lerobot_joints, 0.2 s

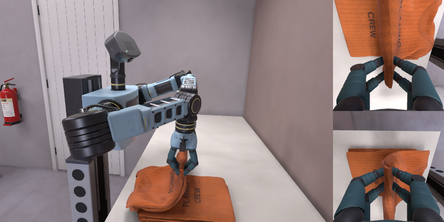R joints 127 73 -113 130 -72 94 56, 349 -257 191, -4 0 -100, -100 0 4, 5, tips 17 -12 128, 19 9 129, -19 10 129, -19 -10 129. L joints 111 6 -95 98 -68 85 -90, 349 -67 191, -4 0 -100, -100 0 4, 5, tips 20 11 127, 19 -11 129, -19 -9 128, -19 11 129. Torso joints 646. Base. Camera 372 -886 544, -12 96 -24, 99 12 1
{"right_j1.pos": 127.2, "right_j2.pos": 72.9, "right_j3.pos": -113.3, "right_j4.pos": 130.1, "right_j5.pos": -72.2, "right_j6.pos": 94.1, "right_j7.pos": 55.6, "right_grip.pos": 4, "right_thumb_x.pos": 17.2, "right_thumb_y.pos": -12.1, "right_thumb_z.pos": 128.4, "right_index_x.pos": 18.6, "right_index_y.pos": 9.1, "right_index_z.pos": 128.8, "right_middle_x.pos": -18.6, "right_middle_y.pos": 10.1, "right_middle_z.pos": 128.9, "right_ring_x.pos": -18.6, "right_ring_y.pos": -10.3, "right_ring_z.pos": 128.9, "left_j1.pos": 110.9, "left_j2.pos": 6.2, "left_j3.pos": -95.0, "left_j4.pos": 98.0, "left_j5.pos": -67.6, "left_j6.pos": 84.7, "left_j7.pos": -90.3, "left_grip.pos": 5, "left_thumb_x.pos": 19.6, "left_thumb_y.pos": 10.8, "left_thumb_z.pos": 127.5, "left_index_x.pos": 18.6, "left_index_y.pos": -10.8, "left_index_z.pos": 128.6, "left_middle_x.pos": -18.6, "left_middle_y.pos": -9.4, "left_middle_z.pos": 128.0, "left_ring_x.pos": -18.6, "left_ring_y.pos": 11.4, "left_ring_z.pos": 128.9, "t1.pos": 646.0, "forward.pos": 0.0, "left.pos": 0.0, "turn_left.pos": 0.0}

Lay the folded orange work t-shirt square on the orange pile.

{"right_j1.pos": 125.6, "right_j2.pos": 71.1, "right_j3.pos": -114.1, "right_j4.pos": 127.8, "right_j5.pos": -72.9, "right_j6.pos": 93.1, "right_j7.pos": 54.6, "right_grip.pos": 0, "right_thumb_x.pos": 18.4, "right_thumb_y.pos": 10.8, "right_thumb_z.pos": 115.8, "right_index_x.pos": 18.6, "right_index_y.pos": -25.7, "right_index_z.pos": 102.8, "right_middle_x.pos": -18.6, "right_middle_y.pos": -25.4, "right_middle_z.pos": 103.0, "right_ring_x.pos": -18.6, "right_ring_y.pos": 24.9, "right_ring_z.pos": 103.9, "left_j1.pos": 109.4, "left_j2.pos": 6.0, "left_j3.pos": -95.8, "left_j4.pos": 96.0, "left_j5.pos": -68.0, "left_j6.pos": 84.5, "left_j7.pos": -92.4, "left_grip.pos": 0, "left_thumb_x.pos": 18.8, "left_thumb_y.pos": -10.0, "left_thumb_z.pos": 115.7, "left_index_x.pos": 18.6, "left_index_y.pos": 23.9, "left_index_z.pos": 104.1, "left_middle_x.pos": -18.6, "left_middle_y.pos": 23.7, "left_middle_z.pos": 104.2, "left_ring_x.pos": -18.6, "left_ring_y.pos": -23.8, "left_ring_z.pos": 104.3, "t1.pos": 646.0, "forward.pos": 0.0, "left.pos": 0.1, "turn_left.pos": 0.0}
